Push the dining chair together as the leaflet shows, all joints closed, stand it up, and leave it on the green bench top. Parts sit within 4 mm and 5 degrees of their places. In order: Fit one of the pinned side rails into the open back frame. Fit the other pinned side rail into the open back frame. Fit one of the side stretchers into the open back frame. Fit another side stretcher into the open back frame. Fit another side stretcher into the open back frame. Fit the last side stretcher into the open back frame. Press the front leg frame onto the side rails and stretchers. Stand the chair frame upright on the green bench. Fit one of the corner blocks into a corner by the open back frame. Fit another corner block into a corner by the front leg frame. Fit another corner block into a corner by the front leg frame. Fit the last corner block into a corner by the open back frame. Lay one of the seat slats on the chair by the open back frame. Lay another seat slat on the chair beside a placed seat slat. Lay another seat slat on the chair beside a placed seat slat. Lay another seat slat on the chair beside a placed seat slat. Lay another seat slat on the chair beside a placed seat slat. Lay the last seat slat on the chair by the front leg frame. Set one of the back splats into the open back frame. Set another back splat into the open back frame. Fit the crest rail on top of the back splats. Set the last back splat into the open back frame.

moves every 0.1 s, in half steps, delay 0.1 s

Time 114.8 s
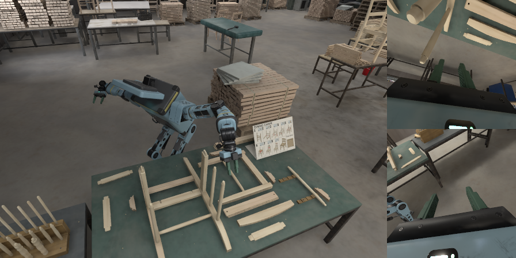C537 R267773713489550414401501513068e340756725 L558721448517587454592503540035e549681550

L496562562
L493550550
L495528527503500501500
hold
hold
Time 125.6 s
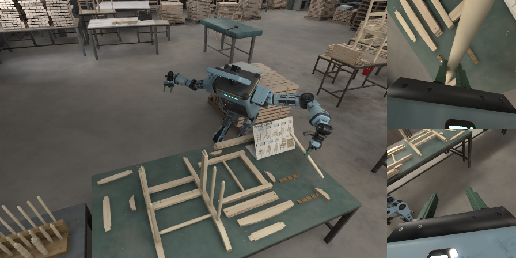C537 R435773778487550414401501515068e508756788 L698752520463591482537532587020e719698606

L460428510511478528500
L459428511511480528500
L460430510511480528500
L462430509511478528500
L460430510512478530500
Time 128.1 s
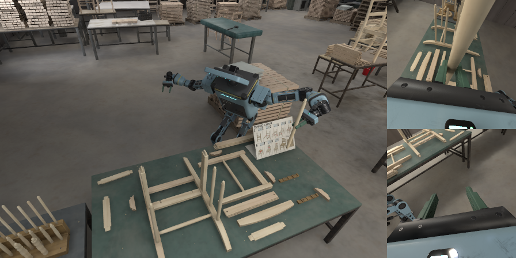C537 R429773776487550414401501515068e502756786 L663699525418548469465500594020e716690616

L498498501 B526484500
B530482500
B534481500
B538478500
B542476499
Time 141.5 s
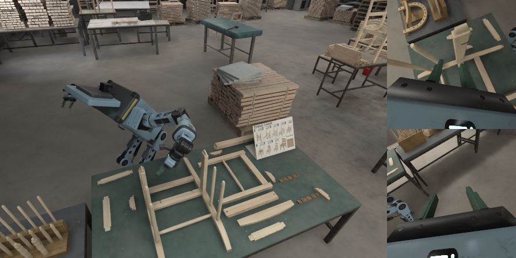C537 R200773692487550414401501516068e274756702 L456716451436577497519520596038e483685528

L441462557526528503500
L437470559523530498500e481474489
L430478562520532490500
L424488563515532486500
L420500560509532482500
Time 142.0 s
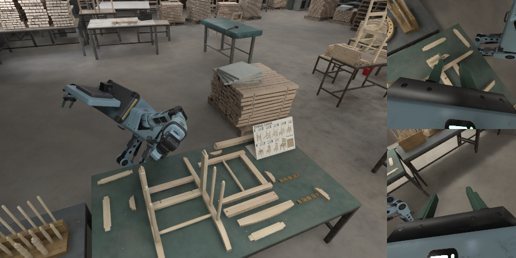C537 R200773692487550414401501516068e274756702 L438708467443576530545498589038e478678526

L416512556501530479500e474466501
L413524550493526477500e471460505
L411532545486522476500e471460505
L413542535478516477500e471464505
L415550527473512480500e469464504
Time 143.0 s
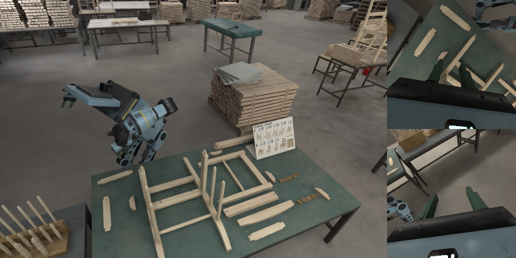C537 R200773692487550414401501516068e274756702 L395730485485598511567502574038e465664523

L438558487463494502500e474494477
L445556487465492506500e474498473
L450554484470492508500e474506464
L452552483479496508500e466508456
L457550485487498506500e455500462
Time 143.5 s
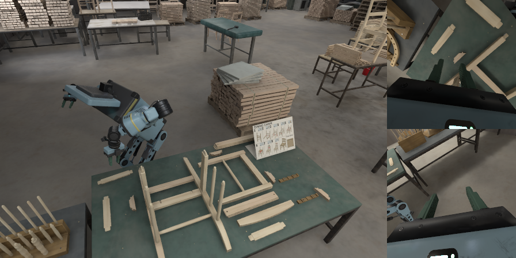C537 R200773692487550414401501516068e274756702 L380745482483597481562526574038e456664514

L475532490495498503500
L491510495
hold
hold
hold
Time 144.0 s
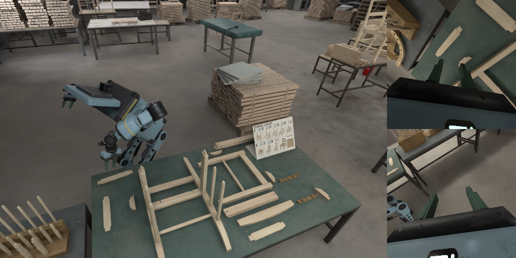C537 R200773692487550414401501516068e274756702 L375751481482596477561529573038e452663511

B495501498
B486502495
B477503491
B468504487
B460505484
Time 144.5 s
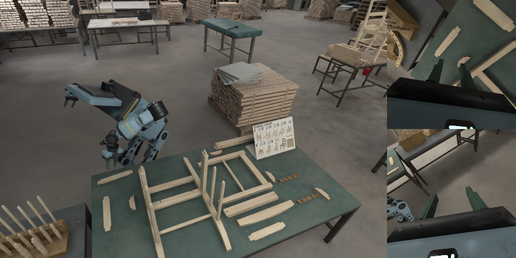C537 R206773700485550415402501518068e283756710 L378751485481596478563529572038e456663516

B452507481
B446508479
B440509477
B436509475
B434510474
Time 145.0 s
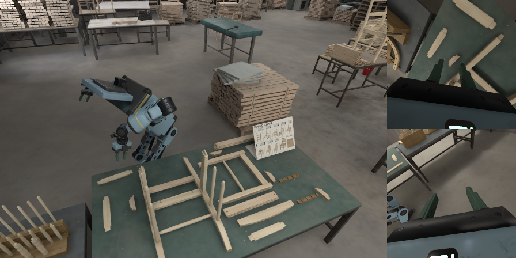C537 R235773732479550416403501525068e313756738 L389751505480596479568529567038e470663529

B431510473
B431511472
B431511472
B433510473
B436509475
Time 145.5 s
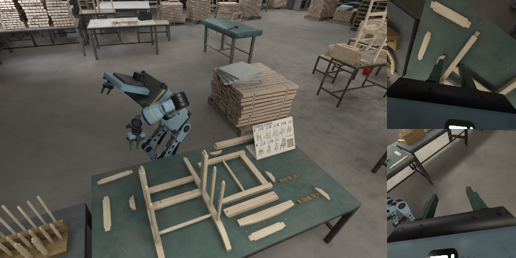C537 R276773770470550419406501535068e355756768 L406750528478596481575529560038e489663545

B440509477
B445508479
B452507481
B459506483
B467505486
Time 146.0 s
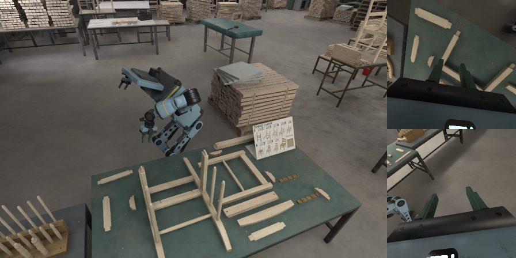C537 R312773798463550421409501543068e388756788 L422750546476596483579529554038e505663555

B475503490
B484502494
B493501498
L497502499 B498502502
B497504506
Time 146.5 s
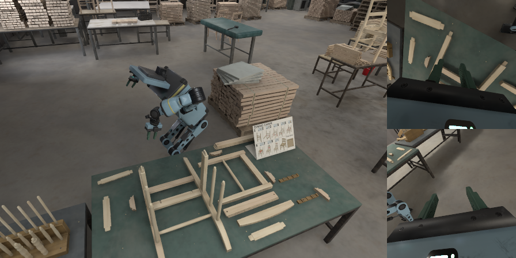C537 R324773806461550422411501545068e397756793 L428750552476596484581529551038e510663558

B493508510
B488512514
B485516518
B482520523
B479523527
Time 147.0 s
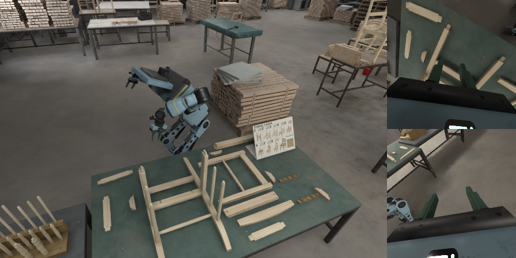C537 R325773796466550420408501540068e400756786 L441751548477596482578529555038e526663558

B476525530
B474528533
B472530536
B470532539
B468534541
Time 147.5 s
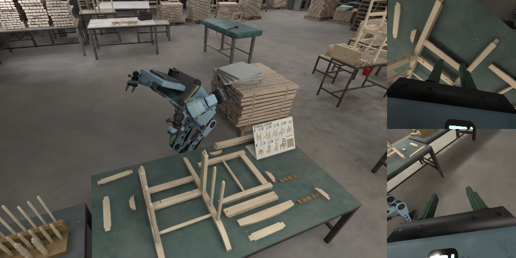C537 R332773773475550417404501529068e407756771 L477751540479596480571529565038e562663561

B466536543
B466536544
B465537545
B464538545
B464538546
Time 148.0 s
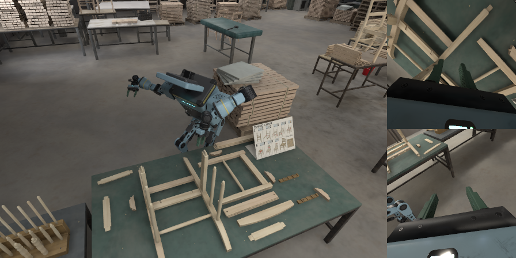C537 R345773744489550414401501513068e420756754 L526751538482596477559529575038e607663572

B465537546
B465536545
B466536543
B467535541
B469533539
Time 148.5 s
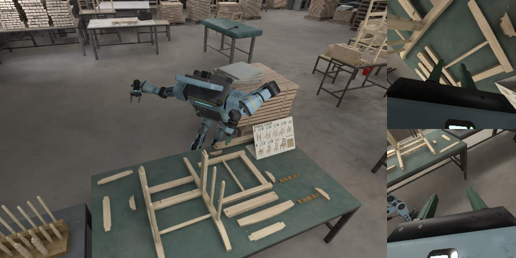C537 R363773716504550413400501496068e435756739 L576751543486596474546529584038e649663590

B472531537
B474528535
B476526531
B478523528
B482520524
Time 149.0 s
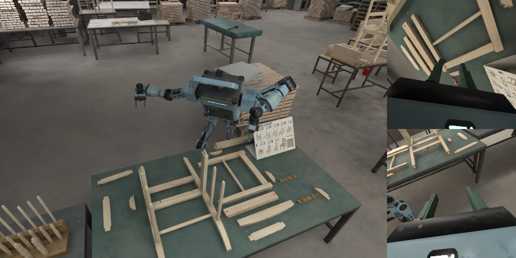C537 R380773697515550415401501483068e447756729 L614751553490596472534529589038e679663609

B485517520
B488513516
B491510512
B495506507
B498503502
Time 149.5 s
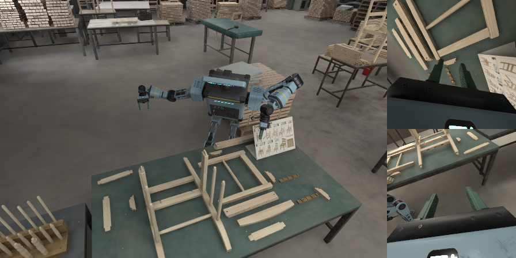C537 R389773689520550416403501477068e453756726 L631751560492596472529529591038e691663618

hold
hold
hold
hold
R500502500 L500502500
R500510500e500512496 L500512500e518534491
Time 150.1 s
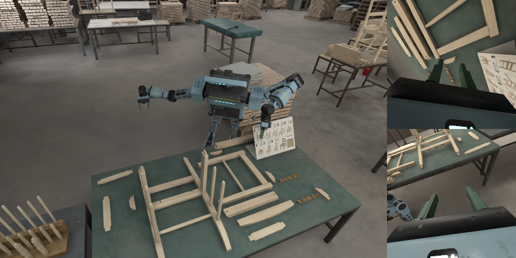C537 R389773688520550416403501477068e454756726 L632751560492596472529529591038e691663618

R500526500e497528490 L500528500e536570483
R502534499e498540487 L502538499e538586482
R500532500e497538490 L500532500e531578485
R498520501e497524490 L500516500e524558491
R500506500 Le515532495
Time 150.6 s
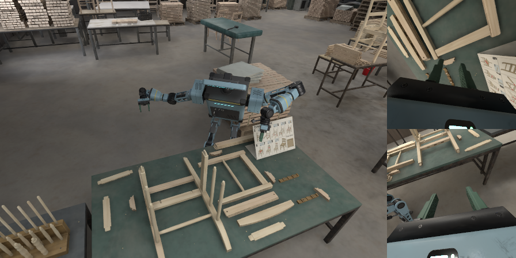C537 R389780689520550416403501477068e453764723 L632758560492596472529529591038e699682614

hold
R500500500
hold
hold
B498502501
B494507504
